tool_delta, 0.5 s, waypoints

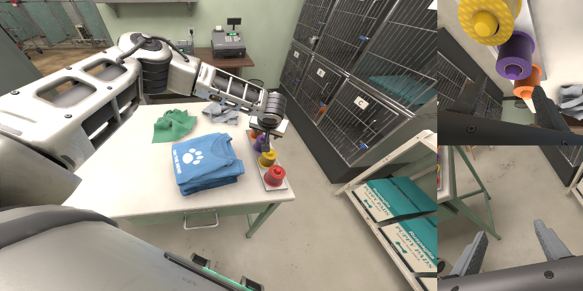R 470 340 -45, 1 69 72, 100 0 -1, 67. L 182 390 406, 24 85 47, -89 -1 46, 66. Base. Head 20 49. Camera 1325, 0 75 66, 100 0 0

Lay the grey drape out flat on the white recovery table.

R500500500 L473530476493506486500 B500500500
